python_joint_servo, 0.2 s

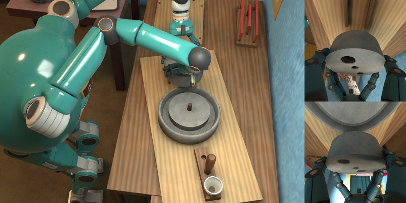R joints 159 -18 139 88 95 99 -31, 537 18 982, -5 53 -84, -100 -7 1, 126, tips 0 -76 145, 12 71 147, -12 78 144. L joints 112 67 -64 99 -67 75 64, 531 84 982, 3 -46 -89, 99 10 -1, 126, tips 0 76 144, 12 -69 147, -12 -77 145. Torso joints 382. Base. Camera 361 -799 1960, 3 57 -82, 100 -7 -1
right.servo_j([2.781, -0.313, 2.432, 1.533, 1.655, 1.728, -0.545])
right.gripper.move(0.126)
right.move_thumb(0.000, -0.076, 0.145)
right.move_index(0.012, 0.071, 0.147)
right.move_middle(-0.012, 0.078, 0.144)
left.servo_j([1.951, 1.173, -1.124, 1.724, -1.178, 1.312, 1.114])
left.gripper.move(0.126)
left.move_thumb(0.000, 0.076, 0.144)
left.move_index(0.012, -0.069, 0.147)
left.move_middle(-0.012, -0.077, 0.145)
torso.move(0.382)
base.move(0.000, 0.000, 0.000)

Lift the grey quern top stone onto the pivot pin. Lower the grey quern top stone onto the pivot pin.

right.servo_j([2.807, -0.297, 2.398, 1.665, 1.656, 1.726, -0.559])
right.gripper.move(0.118)
right.move_thumb(0.000, -0.044, 0.152)
right.move_index(0.012, 0.046, 0.152)
right.move_middle(-0.012, 0.055, 0.151)
left.servo_j([2.011, 1.017, -1.142, 1.584, -1.147, 1.344, 1.002])
left.gripper.move(0.117)
left.move_thumb(0.000, 0.044, 0.151)
left.move_index(0.012, -0.043, 0.151)
left.move_middle(-0.012, -0.050, 0.152)
